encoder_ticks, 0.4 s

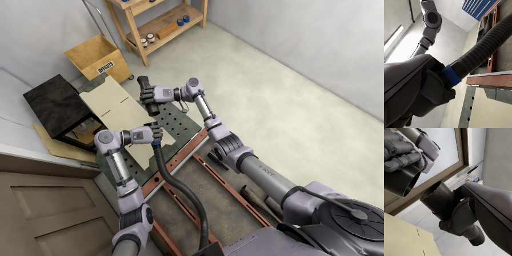R joints 39 -3 59 88 -72 -101, 656 18 1126, 41 74 -53, -10 62 78, 40, tips 16 19 123, 23 72 124, 5 77 125, -14 79 121, -35 79 109. L joints 21 -5 93 61 -105 -98, 499 41 1051, 24 -48 -84, 44 83 -35, 19, tips 16 -27 122, 22 -62 123, 5 -60 124, -13 -68 121, -37 -88 110. Torso joints 624. Base. Camera 213 -24 1713, 36 -16 -92, -40 -91 0
2493,2013,2724,3044,1225,900,40,16,19,123,23,72,124,5,77,125,-14,79,121,-35,79,109,2291,1992,3104,2743,854,934,19,16,-27,122,22,-62,123,5,-60,124,-13,-68,121,-37,-88,110,624,0,0,2048

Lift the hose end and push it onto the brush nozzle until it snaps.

2529,1985,2658,3042,1177,781,26,19,71,99,21,46,116,5,58,119,-13,69,119,-37,74,109,2293,1992,3102,2745,854,937,4,20,-70,101,20,-36,112,5,-49,118,-13,-64,119,-38,-85,110,624,0,0,2048
